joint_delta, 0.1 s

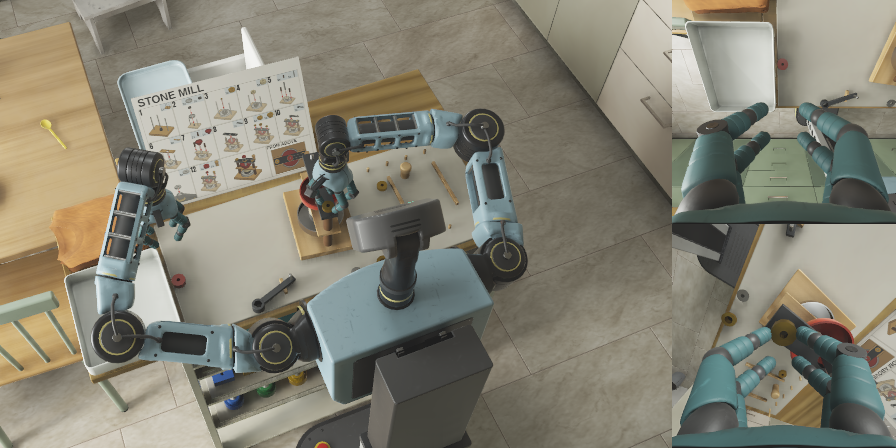R joints 106 22 -91 99 -74 93 -135, 421 -22 197, 0 0 -100, 84 54 0, 23, tips 18 -20 131, 19 20 131, -19 17 130, -19 -17 130. L joints 122 73 -91 103 -72 116 -55, 403 360 300, 0 -1 -100, 0 -100 1, 31, tips 19 23 131, 19 -24 131, -19 -24 131, -19 24 131. Torso joints 714. Base. Camera -532 362 1649, 51 -21 -83, -37 -93 1

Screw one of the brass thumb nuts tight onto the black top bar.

R529510473528524476836483t500514494i500478490m500482492r500518492 L499502500503499499500501t500500500i500500500m500500500r500500500 T501 B500500500
